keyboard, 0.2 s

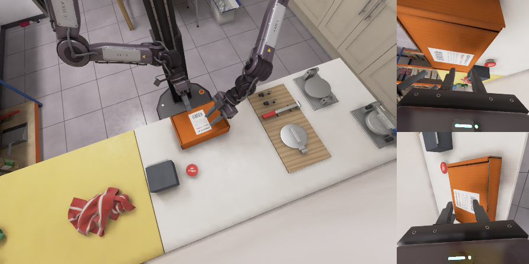R -84 705 388, 27 71 -65, -26 71 66, 45. L 16 715 331, -63 71 -32, 46 0 -89, 34. Base. Camera 847, -5 93 35, 100 5 0

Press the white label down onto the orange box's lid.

R> a30 r29 s1 z40 L> d27 r24 w20 z40
